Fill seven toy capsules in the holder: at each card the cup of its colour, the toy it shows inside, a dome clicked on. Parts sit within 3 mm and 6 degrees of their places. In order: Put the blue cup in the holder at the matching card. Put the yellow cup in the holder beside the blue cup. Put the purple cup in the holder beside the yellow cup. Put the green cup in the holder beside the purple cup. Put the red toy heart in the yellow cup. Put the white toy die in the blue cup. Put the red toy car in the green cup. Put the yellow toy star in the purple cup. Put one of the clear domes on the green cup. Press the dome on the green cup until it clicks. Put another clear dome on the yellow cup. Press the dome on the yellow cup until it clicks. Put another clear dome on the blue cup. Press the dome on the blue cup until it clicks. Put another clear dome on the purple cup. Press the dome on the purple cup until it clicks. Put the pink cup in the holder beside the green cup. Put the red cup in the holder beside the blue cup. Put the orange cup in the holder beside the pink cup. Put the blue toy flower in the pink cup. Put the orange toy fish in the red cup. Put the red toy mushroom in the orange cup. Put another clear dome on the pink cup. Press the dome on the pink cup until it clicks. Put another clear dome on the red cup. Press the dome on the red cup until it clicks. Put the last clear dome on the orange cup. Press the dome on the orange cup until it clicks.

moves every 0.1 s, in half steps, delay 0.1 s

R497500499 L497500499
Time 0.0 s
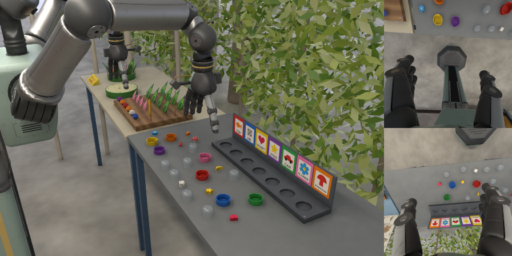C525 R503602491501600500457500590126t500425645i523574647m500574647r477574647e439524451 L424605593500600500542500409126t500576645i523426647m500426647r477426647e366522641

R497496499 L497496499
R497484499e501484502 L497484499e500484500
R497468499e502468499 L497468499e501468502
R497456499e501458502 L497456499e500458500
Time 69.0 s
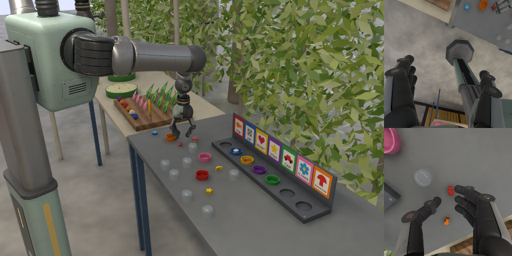C525 R483675616495600500400496508027t500477645i523521647m500521647r477521647e496574549 L386578629500600499568499426126t500576645i523426647m500426647r477426647e314508649

R496506501501496502500
hold
hold
hold
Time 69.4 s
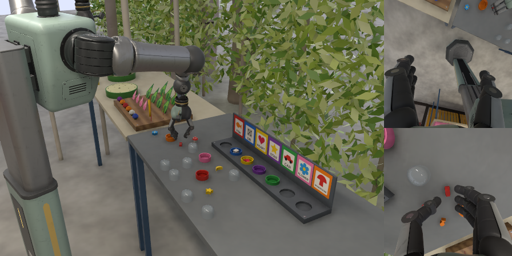C525 R482676617495600500400495505027t500477645i523521647m500521647r477521647e494575551 L386578629500600499568499426126t500576645i523426647m500426647r477426647e314508649

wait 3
R498510497500498500500t500501500i500499500
R496522498500496500500t500503499i500498499m500498499r500499499
R496534498500496500500t500501500i500498500m500498500r500499500
R499538498500496500500t500502500m500499500
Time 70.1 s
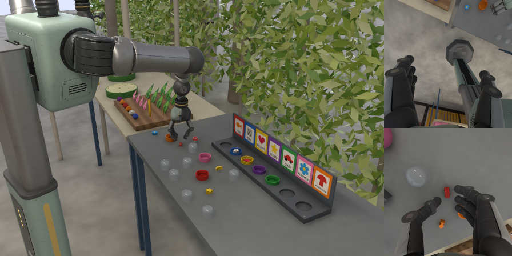C525 R481679617495600500400495503026t500478645i523521647m500521647r477521646e494576551 L386578628500600499568499426126t500576645i523426647m500426647r477426647e314508649

R501532497t500502500i500499500m500499500
R499522498i500497500m500498500r500498500e493502504
R499510498t500504500i500494500m500495500r500495500e496498505
Rt500504500
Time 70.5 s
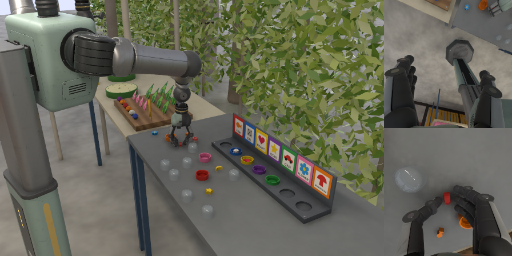C525 R481686617494600499400494502022t500480645i523519647m500519646r477520646e492580553 L386578629500600499568499426126t500576645i523426647m500426647r477426647e314508649

Rt500504500i500495500m500495500r500496500
Rt500504500i500494500m500495500r500495500
Rt500504500i500494500m500495500r500495500
Rt500504500i500494500m500495500r500495500
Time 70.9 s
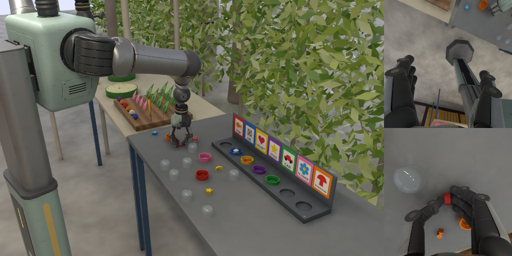C525 R481686617495600499400495502013t500484645i523513647m500514647r477515646e491579553 L386578629500600499568499426126t500576645i523426647m500426647r477426647e314508649

Rt500499500i500494500m500500499r500495500
Ri500495500r500495500
Rr500495500
Rr500495500
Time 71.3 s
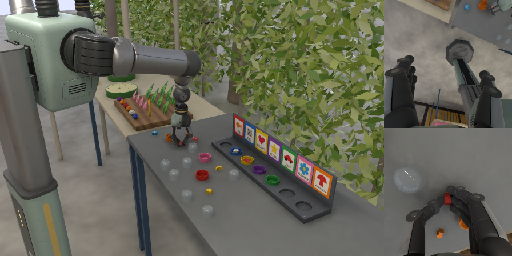C525 R481686617495600499400495502011t500484645i523506647m500513646r477509647e491579553 L386578629500600499568499426126t500576645i523426647m500426647r477426647e314508649

Rt500503499i500498499m500499500r500500499
hold
hold
hold
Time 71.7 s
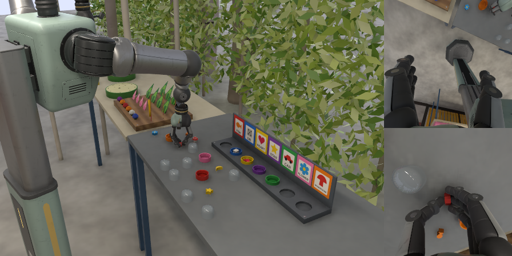C525 R481686617495600499400495502011t500485644i523503646m500513646r477506646e491579553 L386578629500600499568499426126t500576645i523426647m500426647r477426647e314508649

R501482497m500498500
R504464495
R521448481502506499500
R537440463500512500500
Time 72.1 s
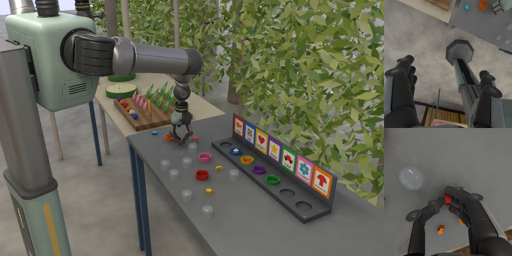C525 R482682616495600500400495502010t500485644i523503646m500513647r477507646e493577552 L386578629500600499568499426126t500576645i523426647m500426647r477426647e314508649

R558450446500518500500m500498499
R570468433500520500500
R574484428500520500500
R575492425498520501500
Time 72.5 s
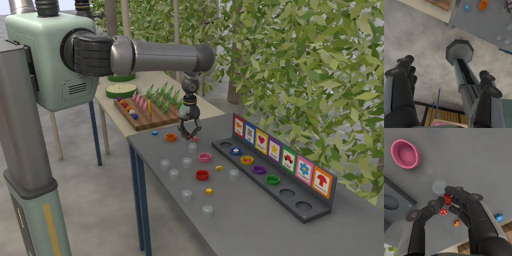C525 R493672606495600501401495514010t500485644i523503646m500513647r477507646e503571538 L386578629500600499568499426126t500576645i523426647m500426647r477426647e314508649

R573498426498520501500
R576500427499522498500e526490434
R576500427499522498500e521488435
R576500427500520500500e518492437
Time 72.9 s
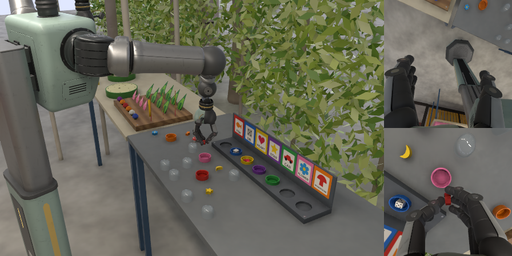C525 R510671590495600501405495530010t500485644i523503646m500513646r477507646e510569522 L386578628500600499568499426126t500576645i523426647m500426647r477426647e314509649

R576500427500520500500
R576500427500520500500
R576500424499520498500
R575500425499522498500
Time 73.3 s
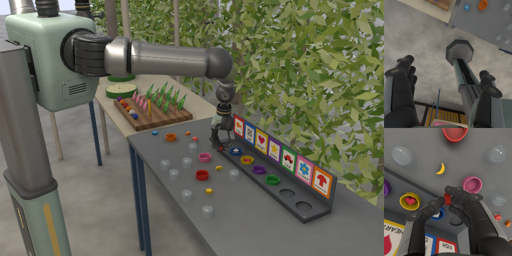C525 R527671574495600502410495544010t500485644i523503646m500513646r477507646e514568508 L386578628500600499568499426126t500576645i523426647m500426647r477426647e314509649

R574500428500520500500
R574500428500520500500
R574500428499520498500
R576500427499522498500e499496477
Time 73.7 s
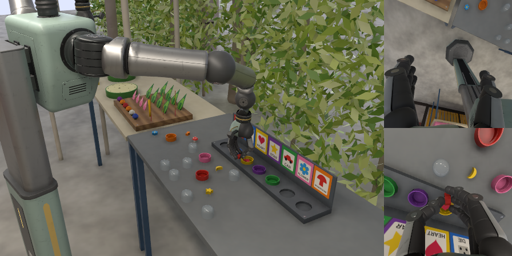C525 R544671558495600503418495558010t500485644i523503646m500513646r477507646e514568498 L386578628500600499568499426126t500576645i523426647m500426647r477426647e314509649

R575500425499522498500e499494484
R574502428501520497500
R567506435502518499500
R556508443500516500500
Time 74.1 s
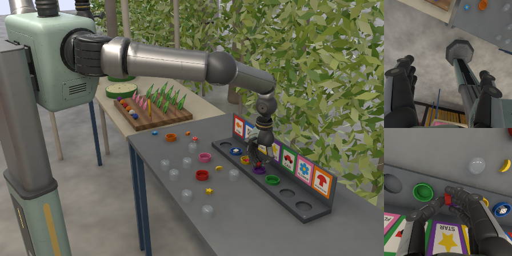C525 R561671542497600503429496570010t500485644i523503646m500513646r477507646e514568494 L386578628500600499568499426126t500576645i523426647m500426647r477426647e314508649

R539508461499512498500
R521510478499506498500
R508506490m500498499
hold
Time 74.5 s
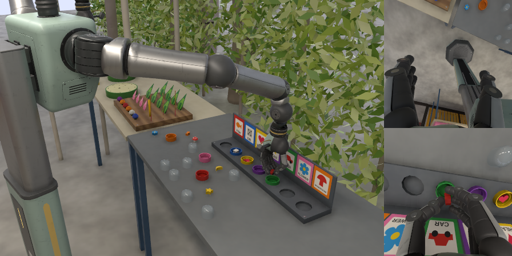C525 R570673533497600503435495576010t500485644i523503646m500513646r477507646e514570497 L387578628500600499568499426126t500576645i523426647m500426647r477426647e314508649

hold
hold
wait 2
R497500502
Rt500501500
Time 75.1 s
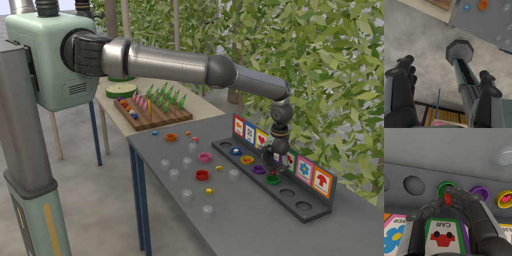C525 R570673533497600503435496576010t500485644i523503646m500513646r477507646e514570497 L387578628500600499568499426126t500576645i523426647m500426647r477426647e314508649

hold
hold
hold
hold
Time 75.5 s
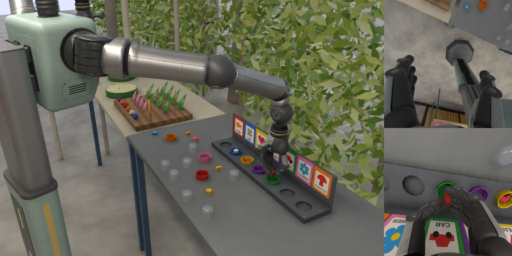C525 R570673533497600503435496576010t500485645i523503646m500513646r477507646e514570497 L387578628500600499568499426126t500576645i523426647m500426647r477426647e314508649

hold
R497510495
R494522495
R495526496
R498520497
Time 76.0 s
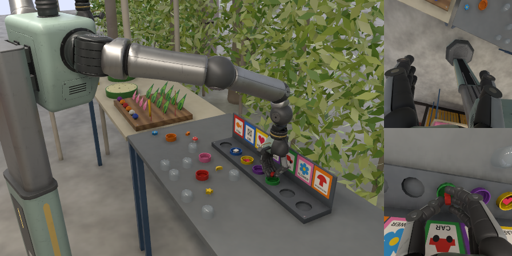C525 R570676532497600503435496576010t500485645i523503646m500513646r477507646e514572497 L386578628500600499568499426126t500576645i523426647m500426647r477426647e314508649

R498510497t500501500m500499500
Rt500499500m500501500
R499500498i500501500r500501500
Rt500498500i500502500m500501500r500502500
